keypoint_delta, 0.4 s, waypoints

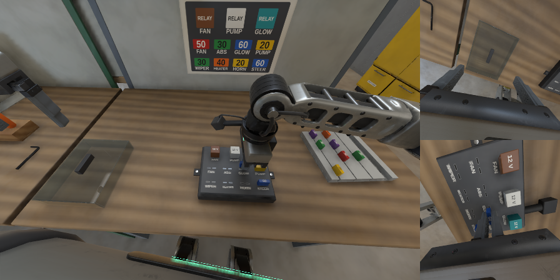R 100 342 205, 0 100 0, 5 0 100, 8. L -370 195 214, 0 100 0, 99 0 10, 110. Base. Head 9 50. Camera 418, 0 76 65, 100 0 0

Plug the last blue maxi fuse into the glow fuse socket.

R500514501501500507500500492 L500500500 B500500500 E500500
